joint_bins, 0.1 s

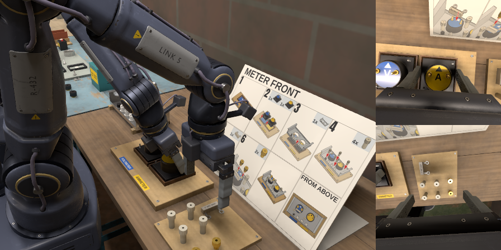R joints 17 4 4 120 -25 54 1, 335 -319 149, 0 0 -100, 0 -100 0, 110. L joints -64 54 -19 108 -35 25 82, 388 -93 53, 38 0 -93, 0 -100 0, 78. Torso joints 471. Base. Camera 15 -777 595, 45 74 -49, 85 -52 0

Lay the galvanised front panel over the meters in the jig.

128 128 128 128 128 128 128 255 128 126 129 128 128 130 127 180 128 128 128 128
